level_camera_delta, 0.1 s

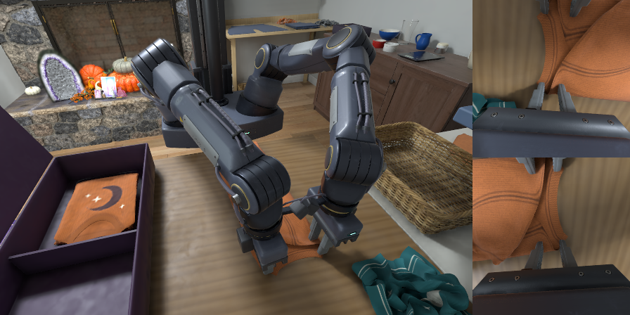R 43 468 256, 7 100 2, 30 0 -95, 30. L 166 468 294, -7 100 -2, -30 -1 95, 25. Base. Camera 485, -2 61 79, 100 3 0

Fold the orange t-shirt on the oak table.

R499503504499500499490 L499503502500500500495 B500500500
